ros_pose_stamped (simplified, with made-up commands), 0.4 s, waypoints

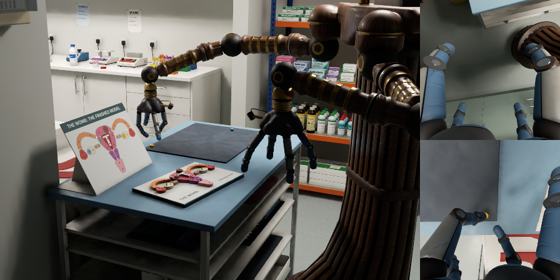R 811 -522 83, -1 1 -100, 99 16 -1, 30, tips 0 -25 178, 146 0 158, 0 24 179, -144 0 160. L 479 431 234, 0 0 -100, -2 -100 0, 195, tips 0 110 179, 110 0 179, 0 -110 179, -110 0 179. Base. Camera 964 1904 774, -17 -94 -29, -98 17 1
right_pose: {position: {x: 0.8114, y: -0.5215, z: 0.0833}, orientation: {x: -0.650, y: -0.760, z: -0.001, w: 0.008}}
right_gripper: {position: 0.0299}
right_thumb: {thumb_x: 0.0000, thumb_y: -0.0251, thumb_z: 0.1785}
right_index: {index_x: 0.1459, index_y: 0.0000, index_z: 0.1577}
right_middle: {middle_x: 0.0002, middle_y: 0.0244, middle_z: 0.1788}
right_ring: {ring_x: -0.1436, ring_y: 0.0001, ring_z: 0.1598}
left_pose: {position: {x: 0.4792, y: 0.4307, z: 0.2343}, orientation: {x: -1.000, y: 0.008, z: -0.001, w: 0.001}}
left_gripper: {position: 0.1954}
left_thumb: {thumb_x: 0.0000, thumb_y: 0.1097, thumb_z: 0.1788}
left_index: {index_x: 0.1098, index_y: 0.0000, index_z: 0.1788}
left_middle: {middle_x: 0.0000, middle_y: -0.1097, middle_z: 0.1788}
left_ring: {ring_x: -0.1098, ring_y: 0.0000, ring_z: 0.1788}
base: {forward: 0.0000, left: 0.0000, turn_left: 0.000}

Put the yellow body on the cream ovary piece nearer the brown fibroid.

right_pose: {position: {x: 0.8235, y: -0.5470, z: 0.0667}, orientation: {x: -0.649, y: -0.760, z: 0.002, w: 0.001}}
right_gripper: {position: 0.0300}
right_thumb: {thumb_x: 0.0000, thumb_y: -0.0254, thumb_z: 0.1785}
right_index: {index_x: 0.1460, index_y: 0.0000, index_z: 0.1580}
right_middle: {middle_x: 0.0002, middle_y: 0.0240, middle_z: 0.1787}
right_ring: {ring_x: -0.1461, ring_y: 0.0001, ring_z: 0.1574}
left_pose: {position: {x: 0.4793, y: 0.4306, z: 0.2341}, orientation: {x: -1.000, y: 0.008, z: 0.000, w: 0.001}}
